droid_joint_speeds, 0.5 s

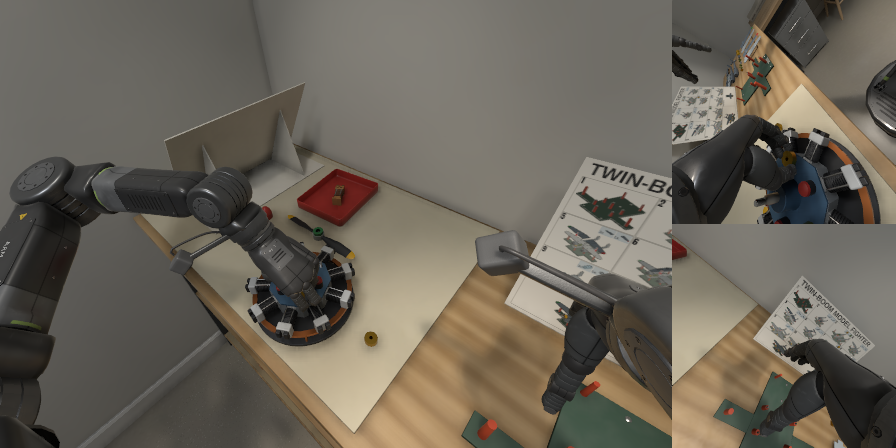R joints 113 49 -66 103 -103 98 -131, 528 -231 1074, 0 0 -100, 100 0 0, 96, tips 15 -12 123, 21 106 124, 4 106 125, -13 107 122, -28 104 102. L joints 121 53 -98 116 111 -58 -33, 443 122 940, 22 8 -97, -1 100 8, 17, tips 15 -30 125, 24 -63 126, 6 -61 125, -10 -40 59, -21 -39 54. Torso joints 179. Base. Camera 282 -162 1398, 51 53 -68, 67 -74 -8

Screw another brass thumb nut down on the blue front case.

[0.01, 0.00, 0.00, 0.00, 0.00, 0.01, 0.00, 0.00, 0.000, 0.000, 0.000, 0.000, 0.000, 0.000, 0.000, 0.000, 0.000, 0.000, 0.000, 0.000, 0.000, 0.000, 0.000, 0.06, 0.02, -0.05, 0.05, -0.07, 0.06, 0.19, 0.76, -0.001, 0.030, 0.007, 0.002, -0.020, 0.004, 0.000, -0.015, 0.003, 0.001, 0.000, 0.005, -0.001, 0.000, 0.003, -0.001, 0.000, 0.000, 0.000]
